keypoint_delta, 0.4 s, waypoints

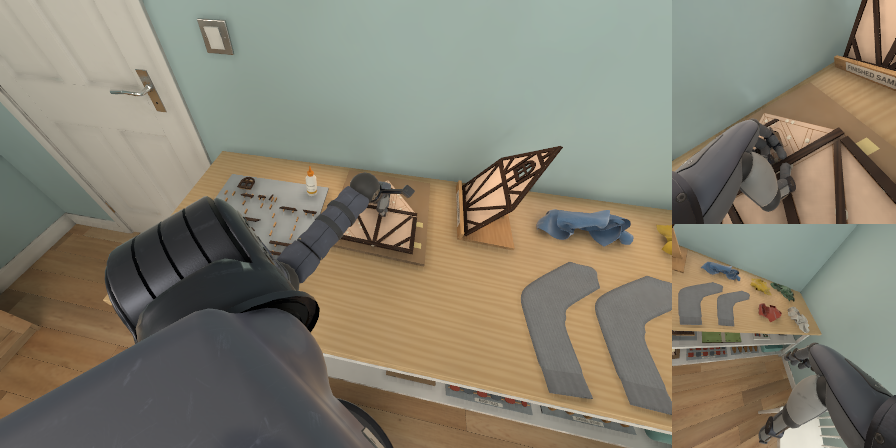R 505 243 -317, 0 100 0, 82 0 58, 96, tips 15 -12 123, 21 106 124, 4 106 125, -13 107 122, -28 104 102. L 157 638 594, 22 98 -1, -28 6 -96, 1, tips 18 -34 107, 19 -56 109, 6 -44 69, -10 -41 61, -21 -40 55. Base. Head 55 50. Camera 652, 0 77 64, 100 0 0

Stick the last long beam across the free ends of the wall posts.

R500500500 L499500497502500505499501497t500498499i501504498m500500500r500500500l500500500 B500500500 E499500
